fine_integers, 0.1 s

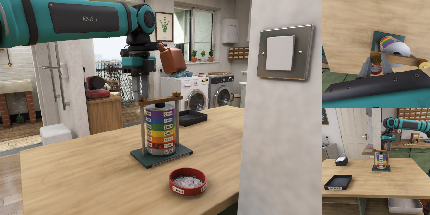R 818 9 225, 0 0 -100, 100 1 0, 27. Base. Camera 324 -435 342, 78 58 -23, 59 -81 -2
81771,879,22458,-22067,-22293,30,2697,0,0,0

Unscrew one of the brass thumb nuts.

81754,906,22509,-14231,-27969,-5,1582,-1,-1,0
